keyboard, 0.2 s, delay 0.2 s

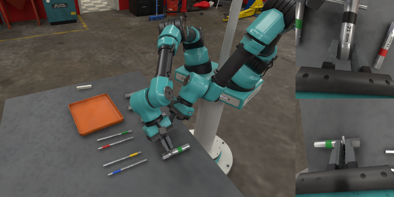R 68 593 501, 44 81 -39, -83 20 -52, 7. L 97 598 627, -46 84 -29, -52 0 85, 29. Camera 642, 0 60 80, 100 1 0

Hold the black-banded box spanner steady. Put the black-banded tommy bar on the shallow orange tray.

R> d10 s15 x6 L> x29
